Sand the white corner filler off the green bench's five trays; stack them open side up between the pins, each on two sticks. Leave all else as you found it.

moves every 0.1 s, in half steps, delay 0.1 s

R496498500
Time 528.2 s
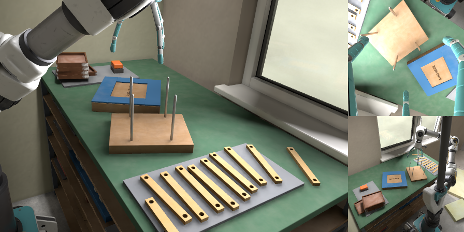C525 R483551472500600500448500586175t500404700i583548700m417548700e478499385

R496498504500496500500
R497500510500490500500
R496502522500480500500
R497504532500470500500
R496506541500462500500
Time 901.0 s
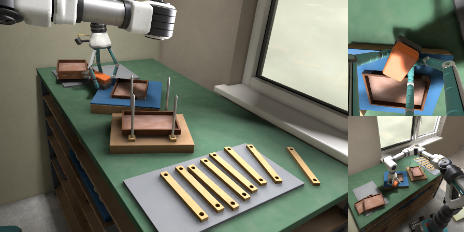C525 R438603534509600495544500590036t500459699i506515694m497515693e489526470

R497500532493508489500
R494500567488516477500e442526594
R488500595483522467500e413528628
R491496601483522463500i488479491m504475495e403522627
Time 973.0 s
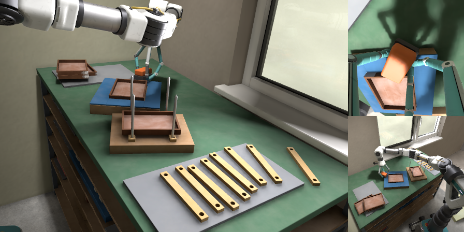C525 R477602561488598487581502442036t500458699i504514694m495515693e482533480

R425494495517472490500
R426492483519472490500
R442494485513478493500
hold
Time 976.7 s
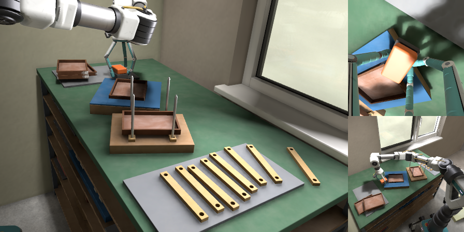C525 R452602562504598481586506551036t500458699i505515694m495515693e474535490

R566506500
R516498521498500500500
R457492534i498484496
R431490512
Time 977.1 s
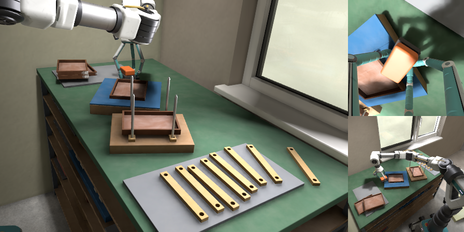C525 R460603563504598479586507551036t500458699i504515694m494514693e475534489

R452492476
R519496462
R566502480
R536500517
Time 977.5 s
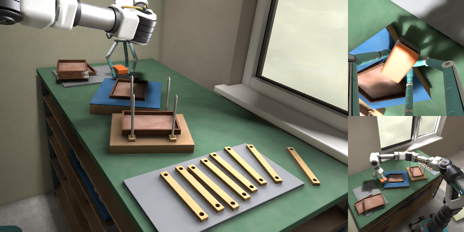C525 R455602562504598480586507551036t500458699i505515693m494514693e474535490

R475496534
R441490511
R456492476i499483497m503472494
R519498462
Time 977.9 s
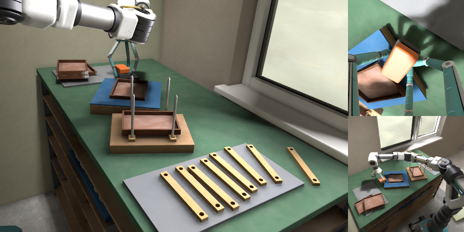C525 R453602565504598479586507551036t500458699i505515693m494514693e471535493

R566502480
R536500517
R477496534
R441490511
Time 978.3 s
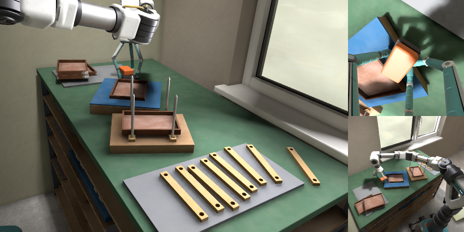C525 R459603563504598479586507551036t500458699i505515694m495514693e475534490

R456490476
R519498462
R566502480
R536502517
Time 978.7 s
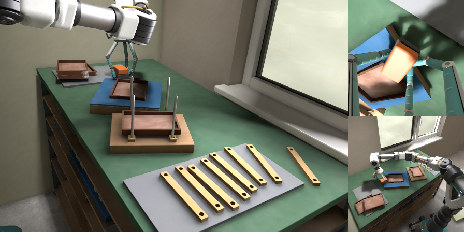C525 R455602562504598480586507551036t500458699i505515694m495514694e474535490

R475496534
R441490511
R456490476
R519498462
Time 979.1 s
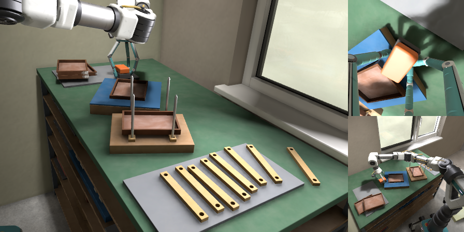C525 R453602565504598479586507551036t500458699i505515694m495514693e472535493

R566502480
R536500517
R477496534
R441490511
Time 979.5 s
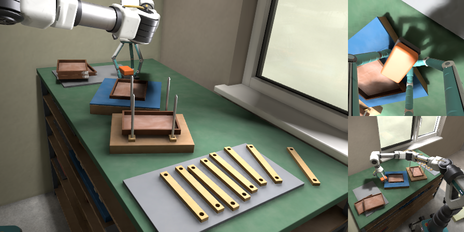C525 R459603563504598479586507551036t500458699i505515694m495514694e475534490

R454490476
R519498462
R566502480
R536500517i500482497m503473494
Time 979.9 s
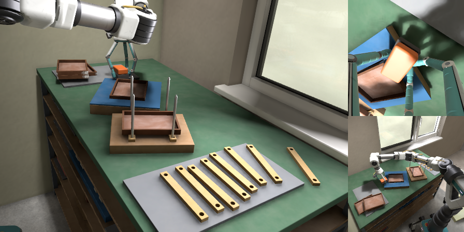C525 R455602562504598480586507551036t500458699i505515694m495514694e474535490

R475496534
R441490511
R456492476
R519498462
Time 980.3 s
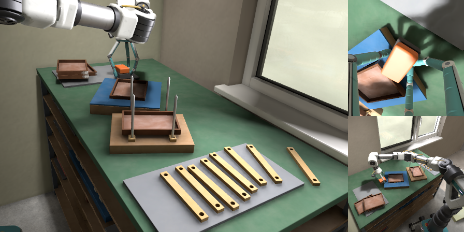C525 R453602565504598479586507551036t500458699i505515694m495514693e472534493

R566502480
R536500517
R477496534
R441490511
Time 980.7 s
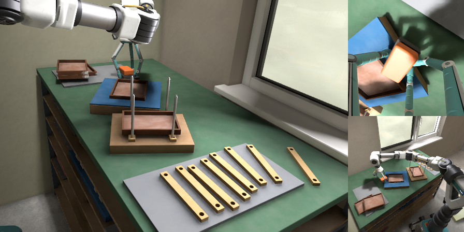C525 R459603563504598479586507551036t500458699i505515694m495514693e475534490

R456490476
R519498462
R566502480
R536500517
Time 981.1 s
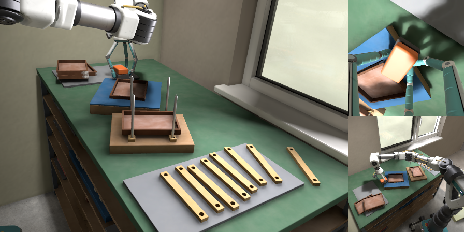C525 R455602562504598480586507551036t500458699i505515694m495514693e474534490

R477496534
R441490511
R456492476
R519498462
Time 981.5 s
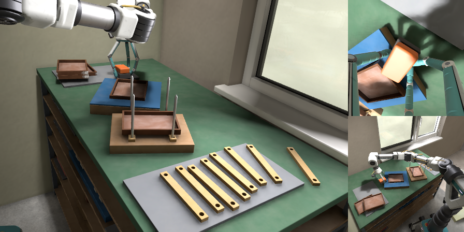C525 R453602565504598479586507551036t500458699i505514694m495514693e472534493

R566502480
R536500517
R475496534
R441490511
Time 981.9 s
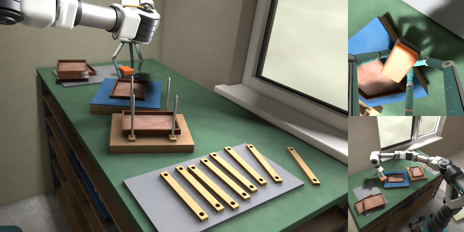C525 R459603563504598479586508551036t500458699i505514694m495514694e475534490

R456490476
R519498462
R568502480
R550500516
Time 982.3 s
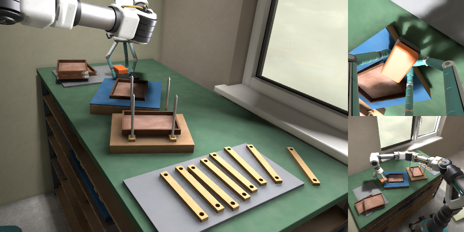C525 R455602562504598480586507551036t500458699i505515694m495514694e474534490

R503496532
R467490511
R470490481
R515498467
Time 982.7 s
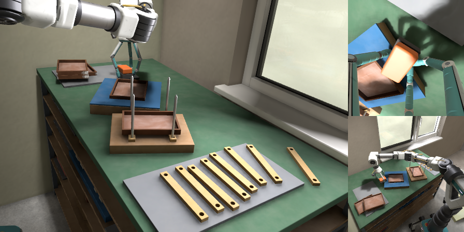C525 R457603565504598479586507551036t500458699i505514694m495514693e472534492

R551502481504502502500
R535500529513508507500
R498494564523514512500
R473488563523512510500
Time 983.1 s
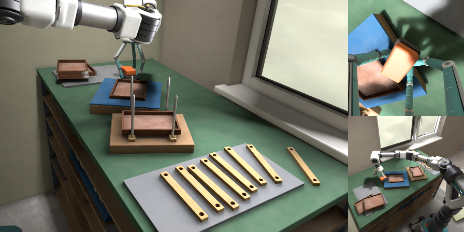C525 R462603565502598483587507549036t500458699i505514694m495514694e476533488

R477490538515508507500
hold
hold
Rt499537491i501481497m503474494
